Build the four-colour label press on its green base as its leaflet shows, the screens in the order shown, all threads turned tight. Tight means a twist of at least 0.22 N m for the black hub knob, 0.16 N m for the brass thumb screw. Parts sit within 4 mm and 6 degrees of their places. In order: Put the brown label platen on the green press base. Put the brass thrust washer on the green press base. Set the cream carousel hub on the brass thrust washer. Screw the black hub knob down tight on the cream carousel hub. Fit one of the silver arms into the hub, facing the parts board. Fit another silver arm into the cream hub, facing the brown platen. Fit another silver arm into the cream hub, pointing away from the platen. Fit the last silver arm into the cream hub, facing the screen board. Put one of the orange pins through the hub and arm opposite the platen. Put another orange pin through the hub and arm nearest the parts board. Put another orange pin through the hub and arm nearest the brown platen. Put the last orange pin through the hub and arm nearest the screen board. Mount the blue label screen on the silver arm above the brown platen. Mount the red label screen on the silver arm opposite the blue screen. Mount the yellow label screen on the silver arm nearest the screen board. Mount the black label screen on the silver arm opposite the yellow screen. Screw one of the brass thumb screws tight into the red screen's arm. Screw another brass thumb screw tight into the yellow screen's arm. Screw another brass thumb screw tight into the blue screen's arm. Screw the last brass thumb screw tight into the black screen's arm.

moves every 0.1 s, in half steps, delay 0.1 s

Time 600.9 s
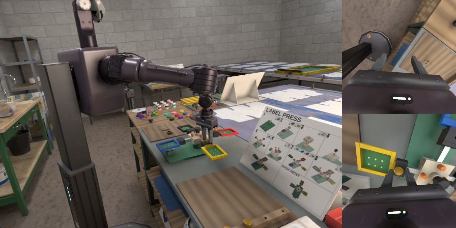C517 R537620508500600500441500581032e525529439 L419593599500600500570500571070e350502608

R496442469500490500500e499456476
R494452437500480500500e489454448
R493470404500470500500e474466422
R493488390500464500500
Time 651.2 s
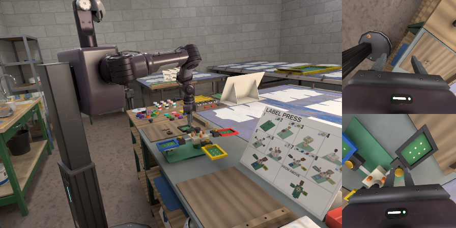C517 R520614560500600500530500595024e519512493 L419593599500600500570500571070e350502608

R498516498
R499520496
R499516496
R498510498502514500500
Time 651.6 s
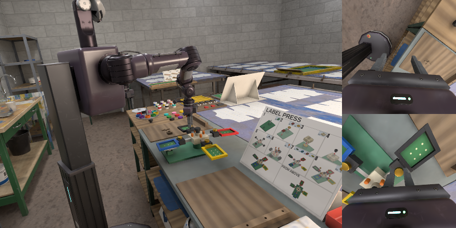C517 R520618560500600500530500595024e518513494 L419593599500600500570500571070e350502608

R499504496500558500500
R501502496500600500500
R501500496502614500500
R499500496502616500500
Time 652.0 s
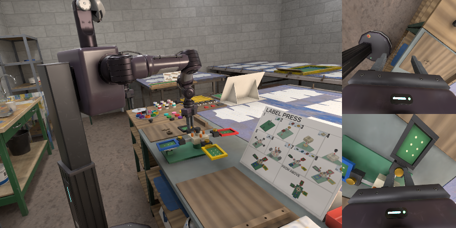C517 R520619560500600500574500567024e519519492 L419593599500600500570500571070e350502608

R499502496500618500500
R499500496500616502500e498518502
R499500496500616502500e497508504
R499500496500616500500e497504508
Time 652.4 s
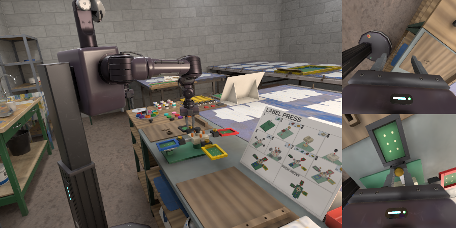C517 R520619560500600500600500495024e519523491 L419593599500600500570500571070e350502608

R499502496500616500500e497504508
R499502496502616502500e498500502
R499500496502618502500e498502502
R501500496500618500500e496508501
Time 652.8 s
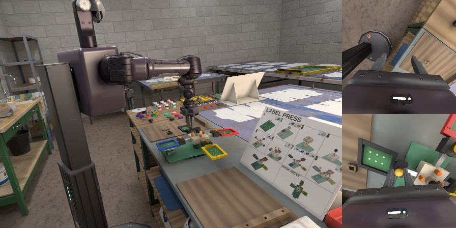C517 R520619560500600500559500419024e519523491 L419593599500600500570500571070e350501608

R501502496500616500500
R501500496502616500500
R501500496502618500500e500512500
R501500496500616500500
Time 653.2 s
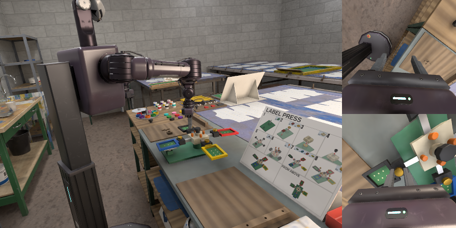C517 R520619560500600500474500404024e519526490 L419593600500600500570500571070e350501608

R499500494500616500500e497504506
R499500494500618500500e497498506
R499500494500616502500e497498508
R499500494500616502500e497500508
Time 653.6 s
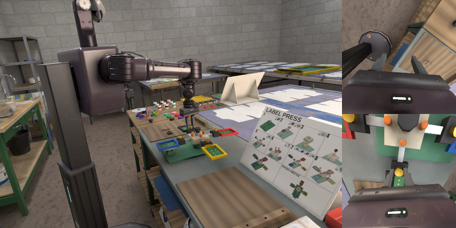C517 R520619560501600500408501461024e520527490 L419593600500600500570500571070e350501608

R499500494500616502500e497504506
R499500494500616502500e497504506
R499500496500618502500e496508503
R499500496500602502500
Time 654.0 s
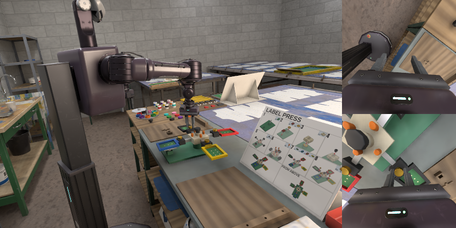C517 R520619560500600500412500547024e520527490 L419593599500600500570500571070e350502608

R499500496500558500500
hold
hold
R501500496502500502510
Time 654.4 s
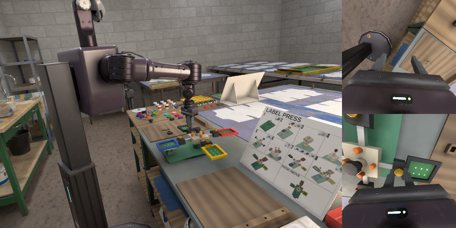C517 R520619560501600500444501583024e519529490 L419593599500600500570500571070e350501608

R501500496502500502509
hold
hold
hold
